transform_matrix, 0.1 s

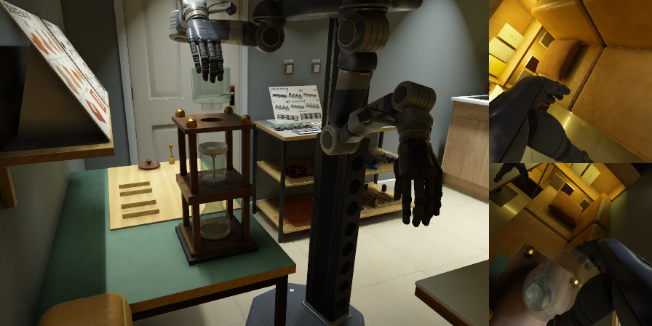R 443 45 481, 0 1 -100, 19 98 1, 96, tips 15 -8 123, 21 110 122, 4 102 125, -12 99 121, -28 100 105. L 224 481 237, 0 0 -100, -70 -72 0, 96, tips 15 12 123, 21 -106 124, 4 -106 125, -13 -107 122, -28 -104 102. Base. Camera 853 857 547, -51 -80 -32, -85 53 0
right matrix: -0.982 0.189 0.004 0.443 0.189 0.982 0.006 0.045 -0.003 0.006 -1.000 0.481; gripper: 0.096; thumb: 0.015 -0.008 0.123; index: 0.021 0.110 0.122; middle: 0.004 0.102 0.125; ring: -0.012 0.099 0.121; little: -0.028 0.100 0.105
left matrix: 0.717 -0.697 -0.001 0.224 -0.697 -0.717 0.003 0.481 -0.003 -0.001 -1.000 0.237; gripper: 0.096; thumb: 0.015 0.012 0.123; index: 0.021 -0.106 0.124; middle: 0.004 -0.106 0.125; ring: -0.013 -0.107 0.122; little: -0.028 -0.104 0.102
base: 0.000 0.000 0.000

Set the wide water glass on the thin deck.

right matrix: -0.982 0.189 0.008 0.443 0.189 0.982 0.003 0.044 -0.007 0.005 -1.000 0.469; gripper: 0.084; thumb: 0.013 0.002 0.124; index: 0.020 0.091 0.127; middle: 0.005 0.088 0.125
left matrix: 0.717 -0.697 -0.001 0.223 -0.697 -0.717 0.004 0.481 -0.004 -0.002 -1.000 0.237
